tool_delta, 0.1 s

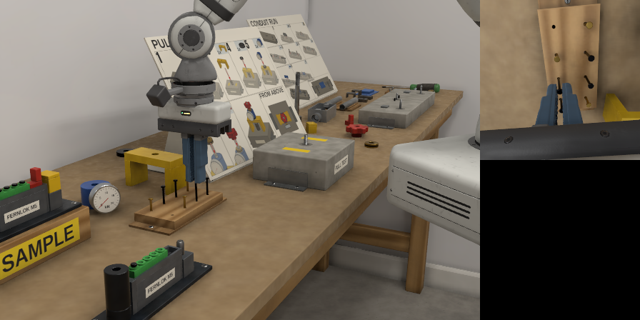R -71 299 944, 1 100 0, -89 1 46, 6. Camera 362, 0 28 96, 100 0 0

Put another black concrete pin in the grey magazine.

R509496465500500500494
